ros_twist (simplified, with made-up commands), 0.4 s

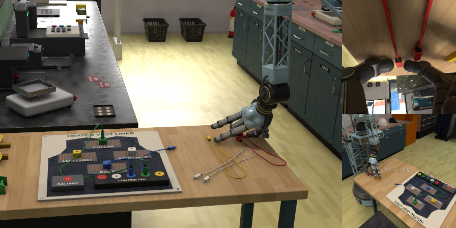R 478 -268 869, 15 -55 -82, 99 9 12, 17, tips 0 -21 158, 30 125 157, 0 18 158, -30 124 158. Base. Camera 1180 1562 1701, -20 -91 -36, -98 20 4

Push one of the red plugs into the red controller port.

twist: {linear: {x: 0.000, y: 0.000, z: 0.000}, angular: {x: -0.01, y: -0.01, z: -0.01}}
gripper: {position: 0.019}
thumb: {thumb_x: 0.000, thumb_y: 0.000, thumb_z: 0.000}
index: {index_x: 0.000, index_y: 0.000, index_z: 0.000}
middle: {middle_x: 0.000, middle_y: 0.000, middle_z: 0.003}
ring: {ring_x: 0.000, ring_y: 0.000, ring_z: 0.000}
cmd_vel: {linear: {x: 0.000, y: 0.000}, angular: {z: 0.000}}
